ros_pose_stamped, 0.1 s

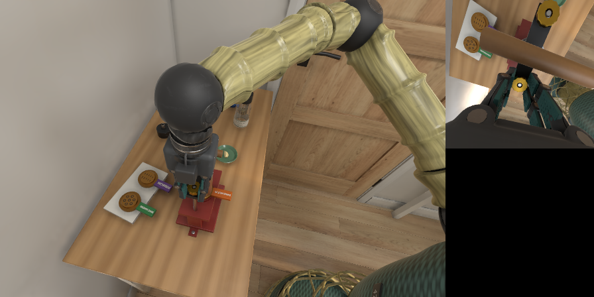R 634 51 213, 1 0 -100, -93 -38 -1, 26. Camera 489 228 628, 28 -56 -78, -85 -52 7
pose: {position: {x: 0.6344, y: 0.0508, z: 0.2126}, orientation: {x: -0.830, y: 0.558, z: -0.002, w: 0.003}}
gripper: {position: 0.0260}

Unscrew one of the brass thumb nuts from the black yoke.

pose: {position: {x: 0.6347, y: 0.0496, z: 0.2132}, orientation: {x: -0.936, y: 0.352, z: -0.004, w: 0.000}}
gripper: {position: 0.0003}
